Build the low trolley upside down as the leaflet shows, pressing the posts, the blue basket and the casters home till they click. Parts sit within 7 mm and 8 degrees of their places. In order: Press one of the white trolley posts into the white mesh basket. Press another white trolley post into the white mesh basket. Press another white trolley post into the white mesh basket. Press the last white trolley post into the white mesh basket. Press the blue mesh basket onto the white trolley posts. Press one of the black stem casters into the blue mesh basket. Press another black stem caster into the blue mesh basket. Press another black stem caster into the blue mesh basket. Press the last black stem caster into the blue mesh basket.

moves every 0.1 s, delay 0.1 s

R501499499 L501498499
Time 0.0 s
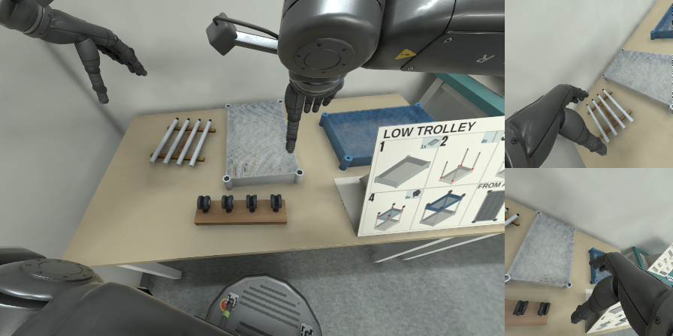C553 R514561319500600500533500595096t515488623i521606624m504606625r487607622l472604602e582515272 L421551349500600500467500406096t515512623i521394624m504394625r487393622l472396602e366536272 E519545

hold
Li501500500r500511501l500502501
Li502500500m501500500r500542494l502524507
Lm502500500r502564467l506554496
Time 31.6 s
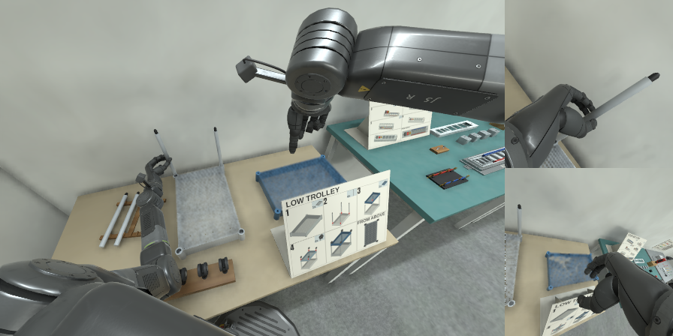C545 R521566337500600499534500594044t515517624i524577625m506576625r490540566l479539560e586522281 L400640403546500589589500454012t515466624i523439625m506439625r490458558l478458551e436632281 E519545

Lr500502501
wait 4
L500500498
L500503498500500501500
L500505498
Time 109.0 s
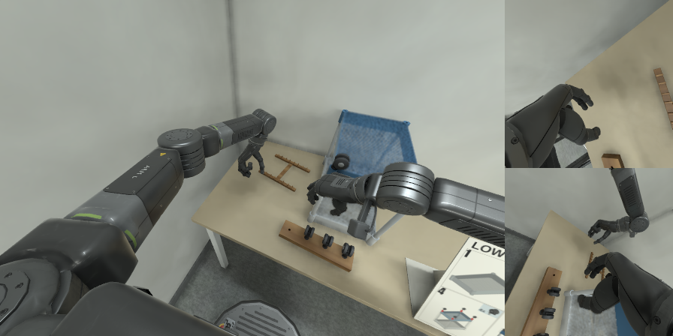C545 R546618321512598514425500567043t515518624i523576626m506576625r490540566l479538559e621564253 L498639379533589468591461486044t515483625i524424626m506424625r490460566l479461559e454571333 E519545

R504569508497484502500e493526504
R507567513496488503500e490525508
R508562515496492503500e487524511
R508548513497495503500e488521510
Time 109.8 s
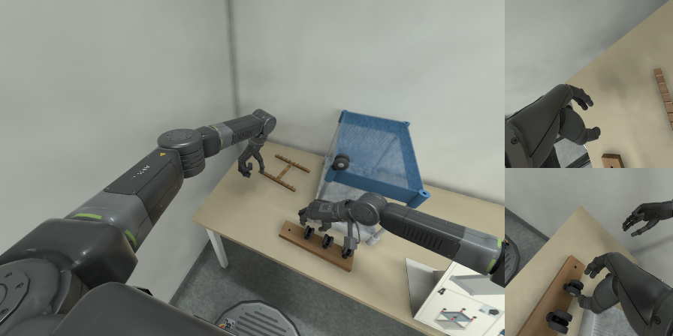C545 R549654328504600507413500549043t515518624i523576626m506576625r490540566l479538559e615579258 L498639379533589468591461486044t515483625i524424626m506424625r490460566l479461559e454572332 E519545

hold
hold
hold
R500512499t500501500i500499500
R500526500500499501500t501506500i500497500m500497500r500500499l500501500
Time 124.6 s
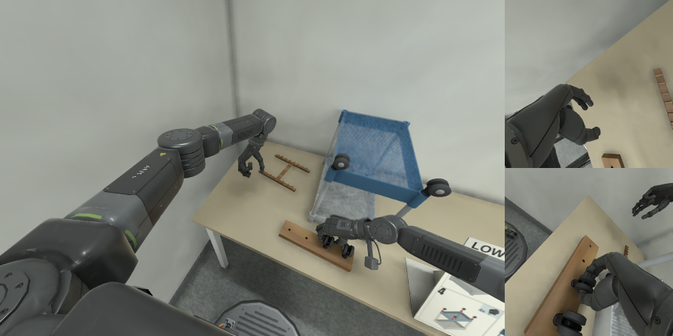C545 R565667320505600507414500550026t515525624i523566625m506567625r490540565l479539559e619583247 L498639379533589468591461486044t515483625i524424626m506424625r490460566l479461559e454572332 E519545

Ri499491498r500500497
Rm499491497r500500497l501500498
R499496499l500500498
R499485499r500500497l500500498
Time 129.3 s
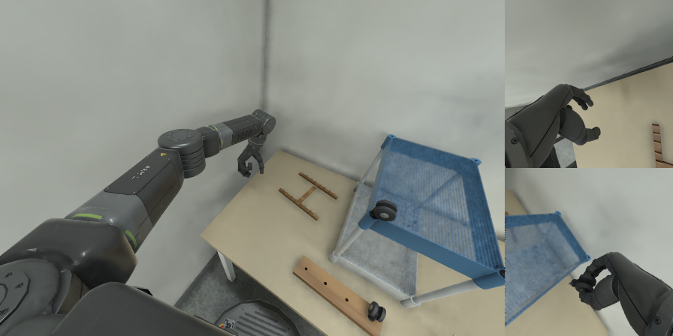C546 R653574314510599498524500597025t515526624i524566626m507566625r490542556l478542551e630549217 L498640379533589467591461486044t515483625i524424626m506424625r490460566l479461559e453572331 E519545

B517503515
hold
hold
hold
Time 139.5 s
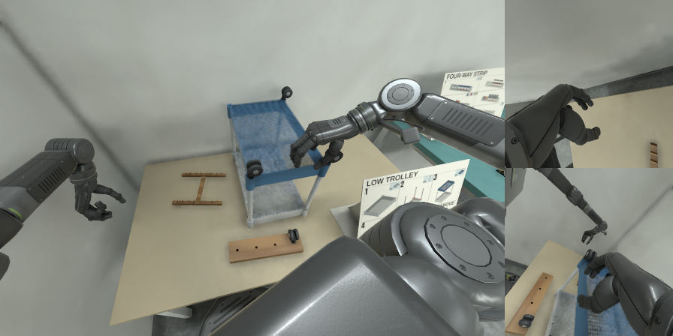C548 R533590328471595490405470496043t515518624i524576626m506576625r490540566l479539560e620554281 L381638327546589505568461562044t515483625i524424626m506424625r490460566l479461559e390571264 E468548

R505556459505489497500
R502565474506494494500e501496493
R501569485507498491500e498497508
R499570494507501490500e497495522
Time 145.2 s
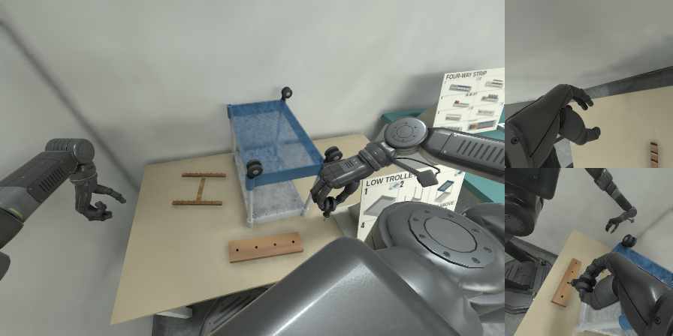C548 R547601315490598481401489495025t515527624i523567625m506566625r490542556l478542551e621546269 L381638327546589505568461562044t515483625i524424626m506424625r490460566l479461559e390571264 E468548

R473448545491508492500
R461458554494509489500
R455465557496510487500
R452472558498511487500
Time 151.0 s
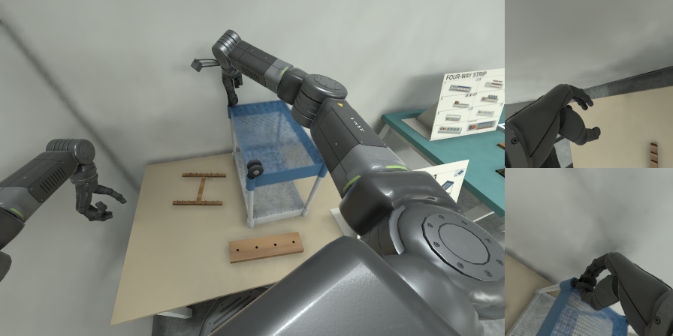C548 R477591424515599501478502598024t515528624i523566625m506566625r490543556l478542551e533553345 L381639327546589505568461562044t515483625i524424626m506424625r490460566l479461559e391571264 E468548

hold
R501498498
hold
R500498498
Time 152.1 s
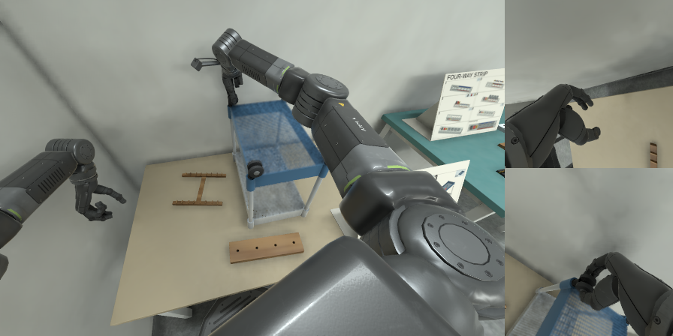C549 R478591423515599501478502597028t515526624i524569625m506568625r490543556l478542551e534553345 L381638327546589505568461562044t515483625i524424626m506424625r490460566l479461559e390571263 E468548

Rt500495500i500504500m500504500
Rt500489500i500510500m500510500r500500503l500500503
R500498499t500487500i500513500m500512500r500499504l500499504
R498486498i500509500r500498507l501497504
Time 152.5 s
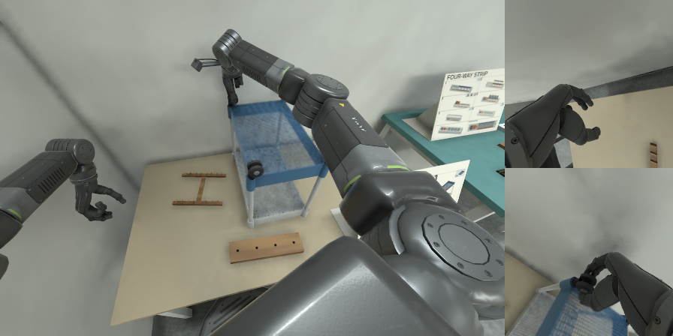C549 R478592423515599501478502598042t515519624i524576625m506575626r490543558l478542553e534553345 L381638327546589505568461562044t515483625i524424626m506424625r490460566l479461559e390571263 E468548

R496471497500501500500t500495500i500503500l501498505
R507462490501504501500r500500503l500500503
R524462480501508502500r500500502l500500503
R544471470501513503500r500500502
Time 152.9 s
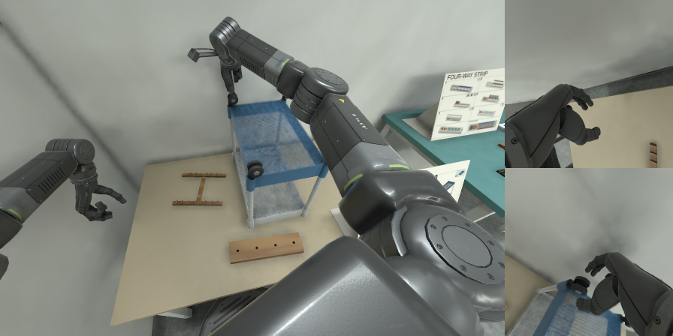C549 R479582421514599501481501598055t515511624i524582625m506582626r490541563l478540558e538549345 L382639327546589505568461562044t515483625i524424626m506424625r490460566l479461559e391571263 E468548

R556480464500516504500e562497497
R563487462500518504500r500499501
R563488461500518504500r500499501
R561487460500518504500
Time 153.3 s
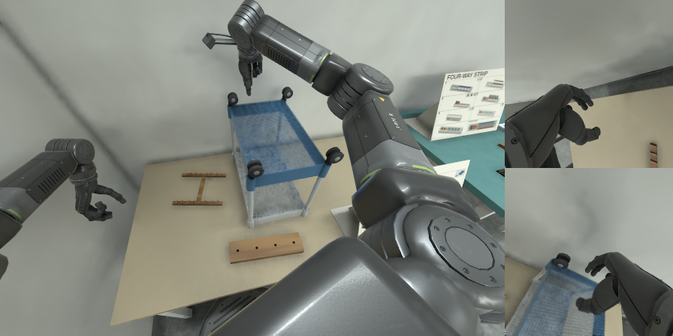C549 R499574408509600501502499600055t515511624i523581625m506582626r490541565l478539559e562549342 L381638327546589505568461562044t515483625i524424626m506424625r490460566l479461559e390571263 E468548

R561488460500518504500
R561488460500518504500
R558489462500517503500
R548490468500514503500
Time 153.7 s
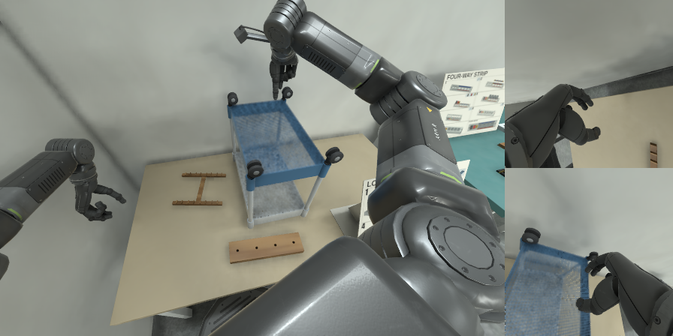C549 R519570395503600501523499597055t515511624i523581625m506582626r490540566l478539559e578550336 L381638327546589505568461562044t515483625i524424626m506424625r490460566l479461559e390571263 E468548

R534493477500510502500
R519496486499506501500
R509497492
hold
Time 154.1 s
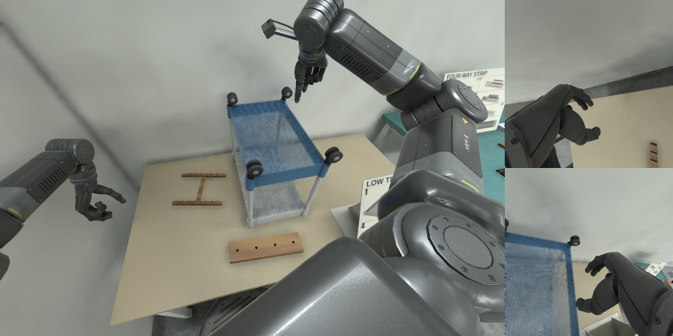C548 R534568386500600501537499593055t515511624i523581625m506582626r490540566l478539559e589551329 L381638327546589505568461562044t515483625i524424626m506424625r490460566l479461559e390571264 E468548

hold
R500499498
hold
hold
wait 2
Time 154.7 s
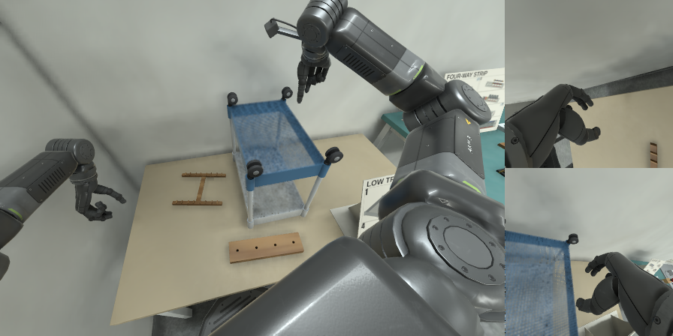C549 R535568385500600500537500593055t515511624i523581625m506582626r490540566l478539559e590550329 L381638327546589505568461562044t515483625i524424626m506424625r490460566l479461559e390571263 E468548

hold
R499499498e499497499
Re501497499
hold
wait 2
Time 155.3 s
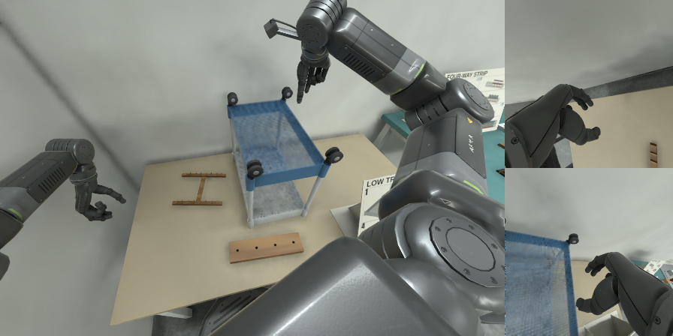C549 R535568385500600500537500593055t515511624i523581625m506582626r490540566l478539559e590550328 L381638327546589505568461562044t515483625i524424626m506424625r490460566l479461559e390571263 E468548

hold
hold
hold
hold
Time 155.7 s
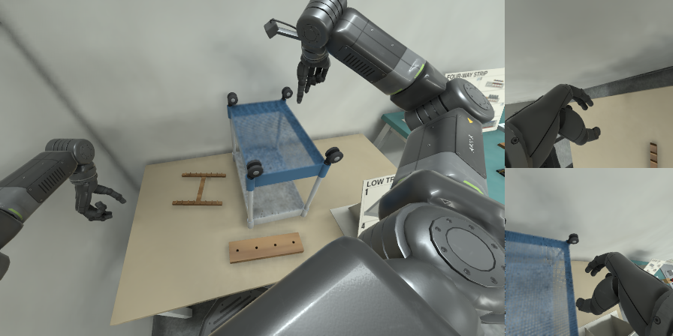C549 R535568385500600500537500593055t515511624i523581625m506582626r490540566l478539559e590550328 L381638327546589505568461562044t515483625i524424626m506424625r490460566l479461559e390571263 E468548

hold
hold
hold
hold
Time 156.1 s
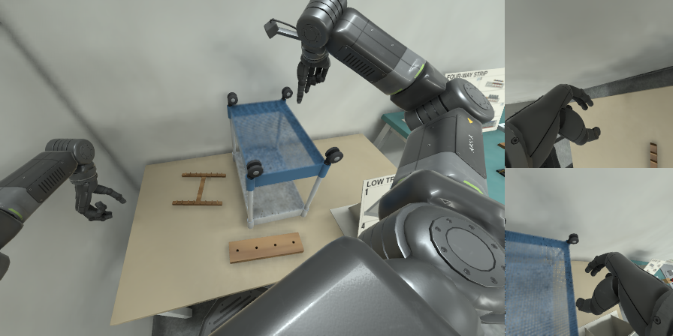C549 R535568385500600500537500593055t515511624i523581625m506582626r490540566l478539559e590550328 L381638327546589505568461562044t515483625i524424626m506424625r490460566l479461559e390571263 E468548

done
